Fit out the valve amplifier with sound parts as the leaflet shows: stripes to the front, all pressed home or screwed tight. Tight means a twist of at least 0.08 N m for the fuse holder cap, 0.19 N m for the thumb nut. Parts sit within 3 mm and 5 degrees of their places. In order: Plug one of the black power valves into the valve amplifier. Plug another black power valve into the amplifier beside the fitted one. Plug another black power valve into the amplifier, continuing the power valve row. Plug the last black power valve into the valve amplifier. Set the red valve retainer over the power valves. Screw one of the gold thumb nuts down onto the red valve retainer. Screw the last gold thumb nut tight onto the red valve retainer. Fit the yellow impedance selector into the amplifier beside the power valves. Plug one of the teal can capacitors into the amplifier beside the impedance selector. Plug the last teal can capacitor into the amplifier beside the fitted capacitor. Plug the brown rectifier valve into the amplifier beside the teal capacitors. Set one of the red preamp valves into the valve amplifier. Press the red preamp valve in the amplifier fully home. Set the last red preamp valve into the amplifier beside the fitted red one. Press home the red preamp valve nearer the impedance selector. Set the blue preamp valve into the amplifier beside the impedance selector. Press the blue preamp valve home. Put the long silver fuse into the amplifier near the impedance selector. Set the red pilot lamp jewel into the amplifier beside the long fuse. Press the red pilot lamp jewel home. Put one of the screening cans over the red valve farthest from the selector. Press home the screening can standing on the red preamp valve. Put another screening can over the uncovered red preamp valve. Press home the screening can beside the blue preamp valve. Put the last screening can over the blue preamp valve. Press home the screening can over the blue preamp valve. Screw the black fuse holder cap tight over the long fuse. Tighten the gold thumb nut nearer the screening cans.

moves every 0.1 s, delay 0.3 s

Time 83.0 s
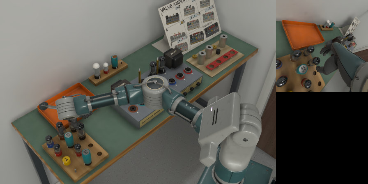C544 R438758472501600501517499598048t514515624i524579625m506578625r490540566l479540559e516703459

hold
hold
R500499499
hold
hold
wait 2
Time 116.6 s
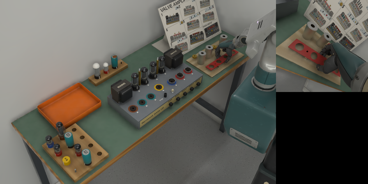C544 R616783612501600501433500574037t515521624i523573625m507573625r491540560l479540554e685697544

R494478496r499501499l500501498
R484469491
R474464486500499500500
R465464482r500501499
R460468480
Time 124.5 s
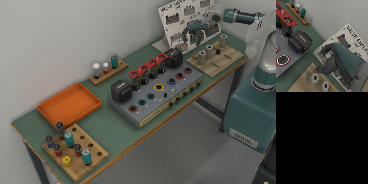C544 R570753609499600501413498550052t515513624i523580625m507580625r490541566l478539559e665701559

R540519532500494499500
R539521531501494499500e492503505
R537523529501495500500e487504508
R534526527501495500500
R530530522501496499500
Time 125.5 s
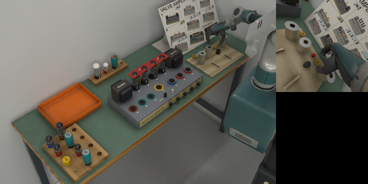C544 R609777641500600501406499534052t515513624i523580625m507580625r490541566l478539559e659706561

hold
Rt500503500i500497500m500497500
R500498498t500505500i500495500m500495500
Ri500495500m500495500
Rt500502500i500499500m500499500
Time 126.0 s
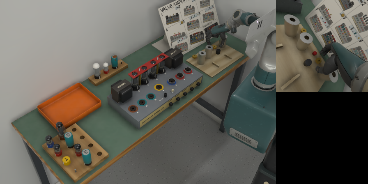C544 R609781642500600502406499533052t515513624i523580625m507580625r490541566l478539559e658708561

R500498498t501508499i500496499m500496499r500500498
Rt500501500i500499500m500499500r500499500
Rt501507499i500495499m500495499r500500499
Rt500498500i500501500m500501500r500500501
Rm500501500
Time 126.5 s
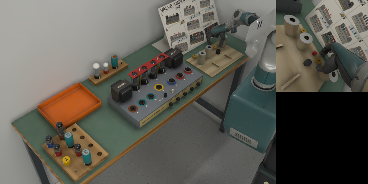C544 R609780642500600502406499533042t515519624i523575625m507576625r490541566l478539559e658707561

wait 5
R500499497
hold
hold
hold
R500503498t500504500i500496500m500496500
R500508498499500500500
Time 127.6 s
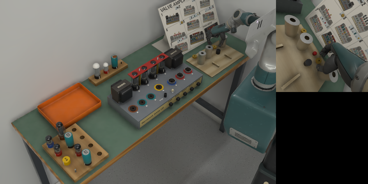C544 R609780641500600502406499533040t515520624i523574625m507574625r490540566l478539559e658707561

R500510499m500496500
R500509499t500503500i500496500m500496500
R500505498t500503500m500496500
Ri500496500m500496500
Rt500503500i500496500m500496500
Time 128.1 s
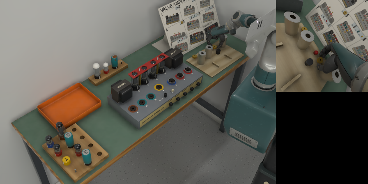C544 R609784641500600501406500533032t515523624i523571625m507571625r490540566l478539559e656709562

Rt500503500m500496500
Rt499503500i500496500m500496500
Rt499503500i500496500m500495500
Rt499499500m500501500
Rt500501500i500501500m500499500
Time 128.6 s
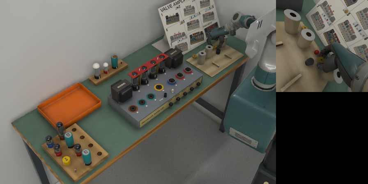C544 R609785641500600501406500533022t516527624i523565625m507564625r490540566l478539559e656710562

Rt501506499i500500499m499498499r500500499
Rt501511498i500498499m499495498r500500497l501500498
Rt501509498
Ri499496499r500500497l501500497
Rm500495498r500500497
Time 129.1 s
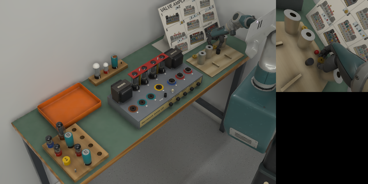C544 R609785641500600501406500533021t515528624i524563625m506564625r490540566l478539559e656710562

Rl500500498
Rr500500497l500500498
R500497498
R499489497r500500497l500501498
R496478495
R488467488
R480460481t500507499m500496499r499501499l500501498
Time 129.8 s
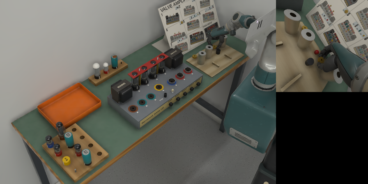C544 R609785641500600501406500533019t515529624i523563625m506563625r491540560l479539555e656710562

R473460476
R468464473t500508498m500495499
R465468471t500509497m500495498r500501499l500501499
R464470470t500511497i500496499m500494498
R463472469r500501499
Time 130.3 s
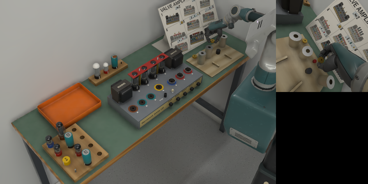C544 R601769635500600501406500534020t515528625i523563625m506563625r490541558l478541552e664703559

R462473468t500509498r500501499
R462475468t500507498i500497500m500495498
R461477468t500508498
R461479467t500507498r500501500
R461479466
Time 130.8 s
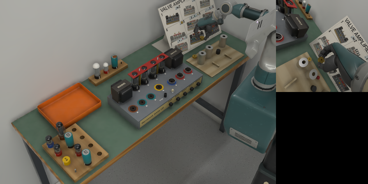C544 R582753619500600501406499534019t515529624i524562625m506563626r490542556l478542551e666700558

R460480466
R460482466i499498499
R460484466
R459486466
R459488466
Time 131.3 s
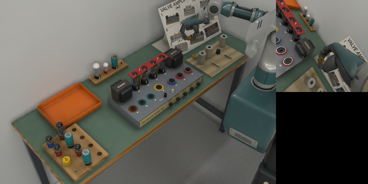C544 R563743603500600501406499534019t515528624i524562625m507563626r490543556l478542551e659700561

R459490465
R458494465
R459500466
R466508471
R474516477
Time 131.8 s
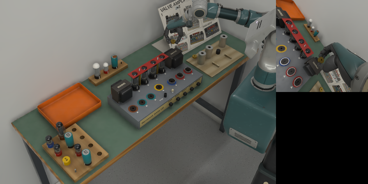C544 R541735585499600501406499534019t515528624i523562625m507563626r490543556l478542551e642701566

R486520486
R495520493e498485501
R500512497e502481501
R501502499t501508498
hold
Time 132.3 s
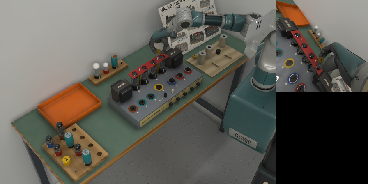C544 R522740570500600501406499533019t515528624i523562625m507563626r490543556l478542551e627703568

hold
hold
hold
hold
hold
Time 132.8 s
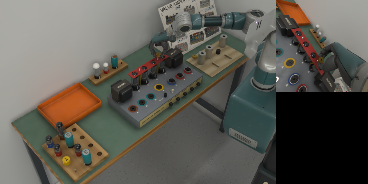C544 R522744569499600501406499533019t515528624i523562625m507563626r490543556l478542551e628699568

hold
hold
hold
R500500499
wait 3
R500499498501500500500
R499500498
R499502498
R499504498
R500505498
R500505499
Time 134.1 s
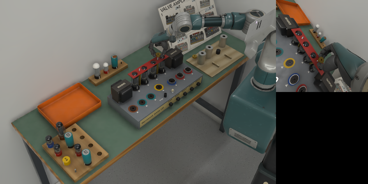C544 R522744569499600501406499533019t515528624i523562625m507563626r490543556l478542551e628699568

R501505499
R500505498
R500503498
R500501499
hold
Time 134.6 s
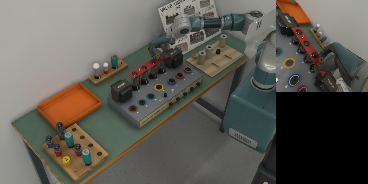C544 R522747569499600501406499533019t515528624i523562625m507563626r490543556l478542551e627700568

hold
R500499499i499497499
Rt501509498m499495498
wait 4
R501500500t501507499m500496499
R502500503t500502500i500499500m500499500
R505498512t500499500i500501500m500501500
R507498520t499499500i500501500m500502500
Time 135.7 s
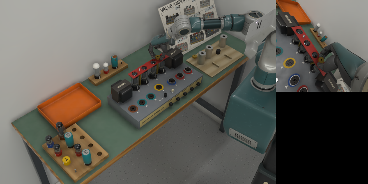C544 R521748569499600501406499533019t515528624i523562625m506563625r490543556l478542551e627700568

R498498518t499498500i499501500m500503500
R486498506t500495500i500506500m500507500r500499502l500499502
R479499480i500507500m500507500r500497504l500499503
R484499460t500497500i501505500r500497505l501498506
R506499460i501503500r500499506l500499504
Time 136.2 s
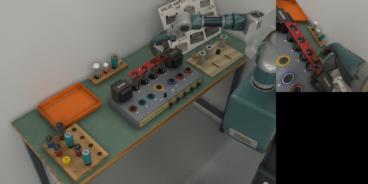C544 R523747576499600501406499534022t515527624i523564625m506564625r490543556l478542551e628700568

R525498472t514506501r500500504l500500502e524496500
R530499509r500501503l500500502
R521500536t501501500r500500502
R498502539t499500500r500500502
R477502522m500495499l500500501
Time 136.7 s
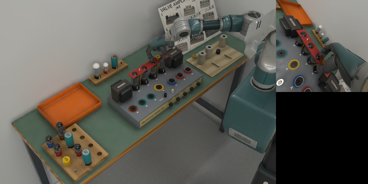C544 R522747564499600502406499533035t515521625i524571625m506571625r490540563l478540556e627700568

R469500487t499500500m500499500
R479499461
R505498460l501499501
R525498474t512508500e525497500
R531500510t504504500
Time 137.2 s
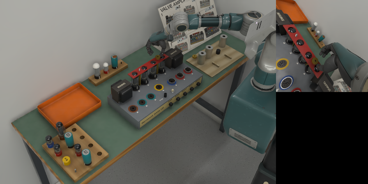C544 R520747576499600501406499534034t516522625i524572625m506571625r490540566l478540558e624700568

R522500536t501501500
R498502539t499500500
R477502522i498494500m500495499
R469500487m500499500
R478499462
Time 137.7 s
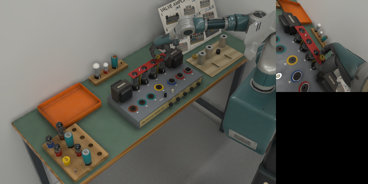C544 R525747570499600502405498532039t516523625i526577626m506575626r490540566l479539559e632700568

R504498460e503497500
R525498474t512508501
R531499510t504504500
R522501536t501501500
R498502539m499493498
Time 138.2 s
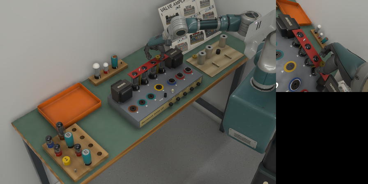C544 R518748567500600501406499533041t508515624i524571626m506571626r490540566l479539559e624700568

R477502522t499500500i498494499
R469499487e469497502
R478499461
R505497460
R525497474t512508500
